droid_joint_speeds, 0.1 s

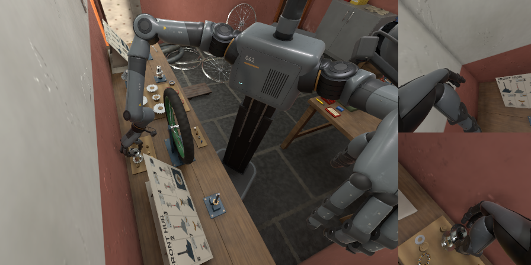R joints 77 78 -120 94 -146 28 -78, 521 -408 100, 0 1 -100, 93 -35 0, 41, tips 17 18 124, 26 76 124, 6 76 125, -13 40 67. L joints 78 76 -34 111 82 -98 50, 561 232 641, 0 0 -100, -100 0 0, 96, tips 17 13 122, 29 -106 123, 6 -107 125, -18 -107 121. Torso joints 805. Base. Camera 757 111 892, -53 -32 -79, -56 83 5

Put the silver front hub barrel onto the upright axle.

[-0.04, -0.05, 0.01, -0.07, -0.01, -0.03, 0.02, 0.57, 0.000, 0.000, 0.000, 0.000, 0.000, 0.000, 0.000, 0.000, 0.000, 0.000, 0.000, 0.000, 0.01, -0.02, -0.01, -0.02, -0.01, 0.00, 0.00, 0.00, 0.000, 0.000, 0.000, 0.000, 0.000, 0.000, 0.000, 0.000, 0.000, 0.000, 0.000, 0.000, 0.000, 0.000, 0.000, 0.00]
